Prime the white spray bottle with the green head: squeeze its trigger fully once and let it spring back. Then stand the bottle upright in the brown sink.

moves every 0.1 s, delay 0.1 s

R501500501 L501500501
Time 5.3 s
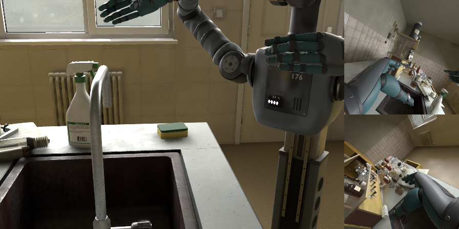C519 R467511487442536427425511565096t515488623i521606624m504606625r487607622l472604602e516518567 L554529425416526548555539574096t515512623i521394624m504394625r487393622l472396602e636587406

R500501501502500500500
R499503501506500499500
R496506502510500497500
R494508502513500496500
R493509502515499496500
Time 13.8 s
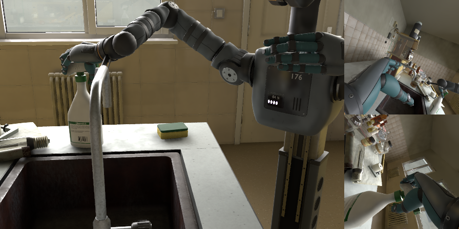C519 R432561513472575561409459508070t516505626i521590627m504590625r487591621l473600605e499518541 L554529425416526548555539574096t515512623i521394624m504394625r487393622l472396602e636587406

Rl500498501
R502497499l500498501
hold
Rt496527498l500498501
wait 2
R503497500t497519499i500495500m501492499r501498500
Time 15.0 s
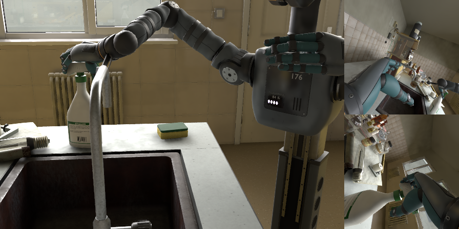C519 R433560513472575560409460508084t516494624i521593627m504593625r488593621l473594607e499518541 L554529425416526548555539574096t515512623i521394624m504394625r487393622l472396602e636587406

R502498500t499503501i499505499m499507500r500508500l499507496
R502498500t499494498i499516494m500517498r500518498l500506496
R503497499t499485493i499521490m500521494r500518496l500510494
R503497499t498483492i500518491m500514495r500512495l500510494
R502499499t499490494i500507496m500505497
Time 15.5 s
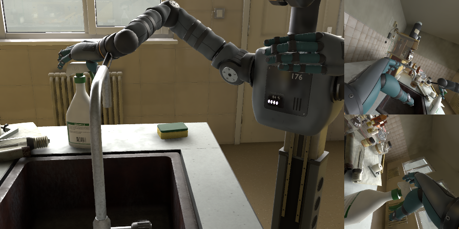C519 R433559512472575560409459508096t515483620i521612620m504613621r487613619l473604602e500517541 L554529425416526548555539574096t515512623i521394624m504394625r487393622l472396602e636587406

Rt501499499i500499501l500504497
Rt502502501l499504497
hold
Rt502500500
Rt499500500
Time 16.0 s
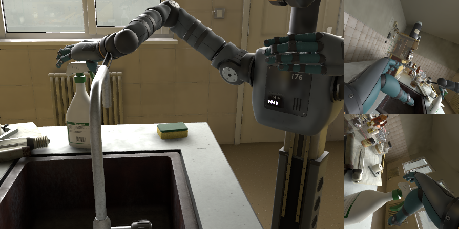C519 R433559512472575560409460508096t516479618i521614619m504615620r487616616l472611598e500517540 L554529425416526548555539574096t515512623i521394624m504394625r487393622l472396602e636587406

R501500501
hold
R501500501
hold
hold
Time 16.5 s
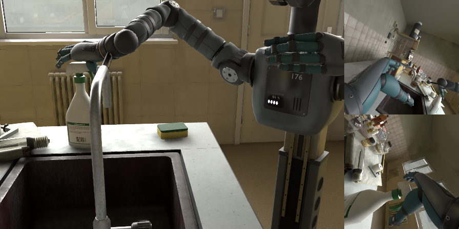C519 R433559512472575560409460508096t515479618i521614619m504615620r487616616l472611597e499517540 L554529425416526548555539574096t515512623i521394624m504394625r487393622l472396602e636587406

hold
hold
hold
R503492495498501501500t500502501i500497502m500497502r500498502l500492506
R503483490496503503500t500508505i500491505m500492505r500492505l500488508
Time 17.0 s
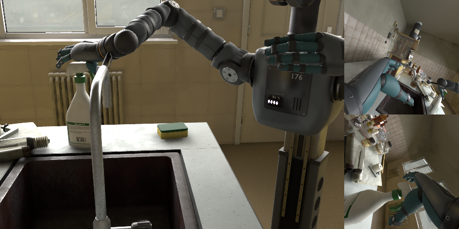C519 R433559512472575560409460508096t515479618i521614620m504615620r487615616l472611598e499517540 L554529425416526548555539574096t515512623i521394624m504394625r487393622l472396602e636587406

R504478488493507505500t500511506i500487506m500488505r500488505l500487507
R505479490490510507500t500512505i500486504m500488503r500487503l500491505
R505485495488511508500t500513502i500489501m500489501r500489501l500493503
R505492501488511507500t500513501i500490500m500488500r500488500l500498501
R504496505489511507500t500510500i500490500m500488500r500488500l500495502
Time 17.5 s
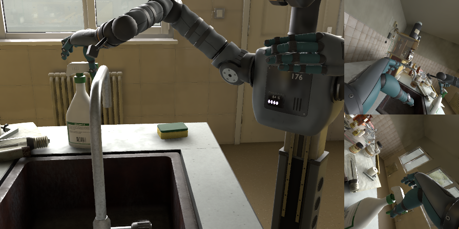C519 R435550506472581551417453529087t515495625i521595626m504598625r487598622l472593608e501513535 L554529425416526548555539574096t515512623i521394624m504394625r487393622l472396602e636587406

R503497506489511508500i500489500m500488500r500488500l500491502
R502498506488511508500t500505499i500489500m500488500r500488500
R502498507488511508500t500509500i500491500m500489500r500490500
R501498508488511507500t500510500i500496500m500495500r500495500l500497499
R500499507488511507500t500505500m500499500r500497500l500496499e496506501
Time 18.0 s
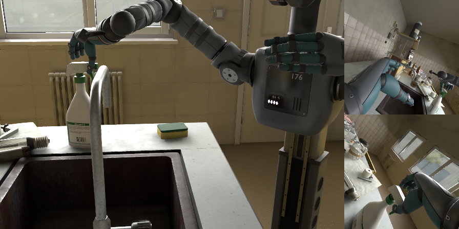C519 R436549509469587539433451556055t515509625i520579626m504579625r487579622l472584610e501514536 L554529425416526548555539574096t515512623i521394624m504394625r487393622l472396602e636587406

R500500507489511508500t500506499i500494499m500497499
R500501506489511508500t500500499i501498500m500498500l500498500
R500501504488511507500t500501500i500499500m500499500e501497496
R501502503488511507500t500502500i500502500e501496495
R501502503489512508500
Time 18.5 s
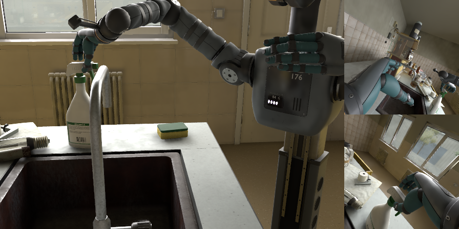C519 R434550511464590526454459579047t515514624i521576625m504577625r487578622l472580609e500515537 L554529425416526548555539574096t515512623i521394624m504394625r487393622l472396602e636587406

R501503503489512508500
R501503502488511507500
R501503502488511507500e501498497
R501503502488511508500
R501502501488511508500
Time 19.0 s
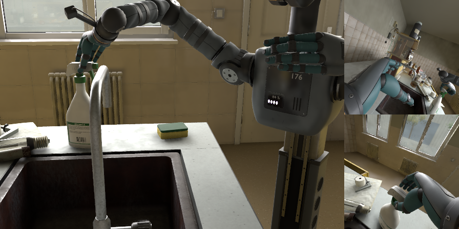C519 R434552512455588515478473594045t515517624i521577625m504577625r487578622l472579609e500515536 L554529425416526548555539574096t515512623i521394624m504394625r487393622l472396602e636587406

R501504501488511507500
R501504501489511507500e500500497
R502504501490510507500e502497496
R502502501491509507500e501498498
R502502500492507505500
